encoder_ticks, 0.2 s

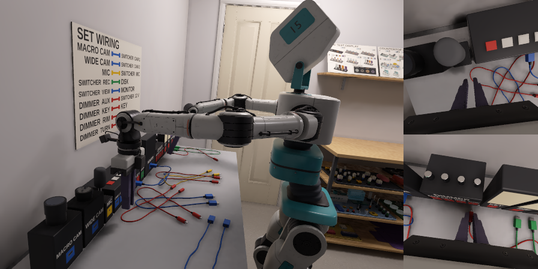R joints 89 17 -101 62 82 -62 36, 670 -104 48, 36 8 -93, 20 -98 0, 11. L joints 92 56 -98 61 94 -85 13, 538 487 68, 0 0 -100, 16 -99 0, 16. Torso joints 374. Base. Camera 146 1069 468, 28 -93 -23, -95 -31 9
3065,2245,897,2750,2985,1343,2462,11,3092,2690,935,2739,3118,1084,2196,16,374,0,0,2048

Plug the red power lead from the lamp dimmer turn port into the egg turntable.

3060,2228,902,2716,2985,1346,2445,0,3062,2687,936,2735,3115,1113,2218,16,374,0,0,2048
